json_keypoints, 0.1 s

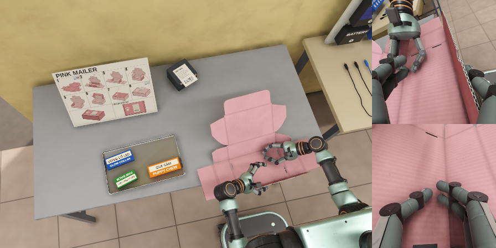R 449 -21 821, 15 79 -59, 91 12 39, 5, tips 0 -11 145, 12 12 146, -12 12 147. L 345 44 887, 18 -86 -48, -90 5 -43, 85, tips 0 53 146, 12 -49 146, -12 -49 146. Base. Camera 145 444 2185, 37 -9 -93, -21 -98 1
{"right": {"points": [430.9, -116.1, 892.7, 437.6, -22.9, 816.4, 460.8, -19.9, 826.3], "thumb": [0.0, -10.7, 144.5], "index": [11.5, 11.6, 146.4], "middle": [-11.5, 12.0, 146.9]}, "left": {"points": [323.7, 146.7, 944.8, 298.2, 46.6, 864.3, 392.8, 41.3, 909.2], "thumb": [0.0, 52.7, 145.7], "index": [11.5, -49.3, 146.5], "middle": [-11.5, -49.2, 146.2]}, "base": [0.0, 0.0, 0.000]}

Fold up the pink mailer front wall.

{"right": {"points": [429.8, -115.8, 884.2, 429.1, -24.5, 803.8, 466.2, -19.5, 819.3], "thumb": [0.0, -26.5, 149.5], "index": [11.5, 11.8, 146.3], "middle": [-11.5, 12.0, 147.1]}, "left": {"points": [351.7, 141.8, 948.0, 325.2, 44.1, 869.2, 410.2, 38.4, 899.8], "thumb": [0.0, 46.6, 146.1], "index": [11.5, -50.4, 146.4], "middle": [-11.5, -49.6, 146.2]}}
